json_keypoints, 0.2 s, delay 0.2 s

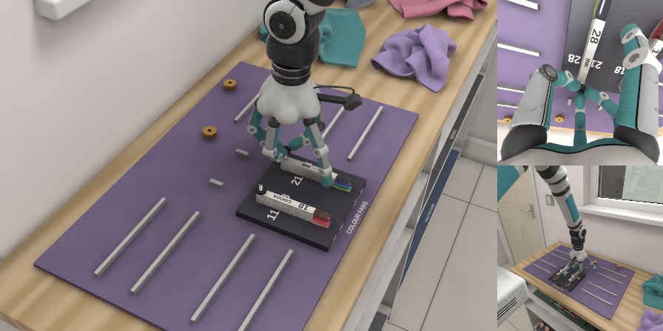R 548 -43 59, 0 0 -100, 70 72 0, 12, tips 0 -13 132, 89 -29 145, 9 12 132, -9 12 132, -100 -33 140. Base. Camera 301 686 713, 30 -68 -67, -92 -40 1
{"arm": {"points": [547.9, -43.8, 178.7, 536.4, -54.8, 58.7, 558.8, -31.7, 58.7], "thumb": [0.0, -12.7, 132.2], "index": [89.2, -29.1, 144.9], "middle": [8.9, 11.8, 132.2], "ring": [-8.6, 12.0, 132.2], "little": [-100.0, -32.7, 139.9]}, "base": [0.0, 0.0, 0.000]}

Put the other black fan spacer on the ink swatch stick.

{"arm": {"points": [547.7, -43.2, 173.9, 540.5, -49.8, 53.9, 554.5, -35.5, 54.0], "thumb": [0.0, -10.3, 130.4], "index": [88.9, -29.0, 145.1], "middle": [7.2, 9.8, 130.6], "ring": [-7.3, 9.8, 130.7], "little": [-100.6, -32.7, 139.7]}}
